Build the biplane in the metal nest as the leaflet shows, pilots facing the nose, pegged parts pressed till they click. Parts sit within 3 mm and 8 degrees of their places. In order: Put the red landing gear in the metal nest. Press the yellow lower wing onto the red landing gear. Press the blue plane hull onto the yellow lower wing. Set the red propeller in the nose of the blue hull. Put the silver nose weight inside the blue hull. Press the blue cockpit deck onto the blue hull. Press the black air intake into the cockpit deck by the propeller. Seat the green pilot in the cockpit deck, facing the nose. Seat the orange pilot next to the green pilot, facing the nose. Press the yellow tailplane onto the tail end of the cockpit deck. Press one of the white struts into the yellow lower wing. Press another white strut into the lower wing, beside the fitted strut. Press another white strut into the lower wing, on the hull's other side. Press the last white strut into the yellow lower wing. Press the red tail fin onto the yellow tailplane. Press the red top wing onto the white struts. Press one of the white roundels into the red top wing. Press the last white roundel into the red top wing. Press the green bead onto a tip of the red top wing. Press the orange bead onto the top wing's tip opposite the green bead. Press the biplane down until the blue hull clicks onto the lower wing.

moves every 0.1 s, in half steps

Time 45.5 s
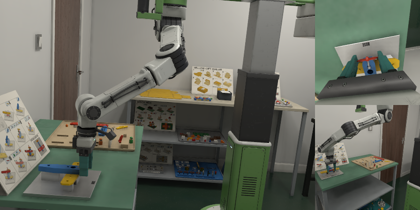C511 R448619528500600500500500400059e515518547

hold
R501504502
R501506502500500500513
hold
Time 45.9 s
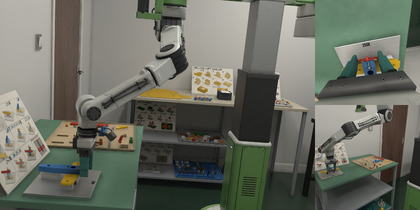C511 R448620528500600500500500400059e516518547

hold
hold
R500496500
R500486500
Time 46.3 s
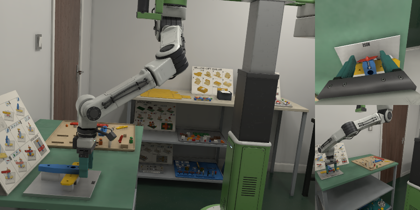C511 R448620528500600500500500400072e516518547

R500470503
R497450512
R492436530500500500461
R480446568e497458490
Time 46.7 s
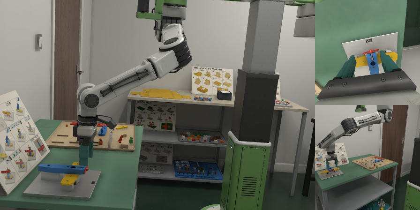C511 R447609532500600499501499400072e518512546

R467468605502498499500e480470492
R462488624e463490497
R463500626e456504500
R464506627e446514504
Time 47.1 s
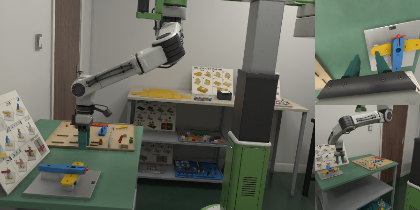C511 R439607558500600500501500400040e512509545

R462508629e439518507
R462508629500498500500e429520512
R461508627e423524516
R461508627e418528523
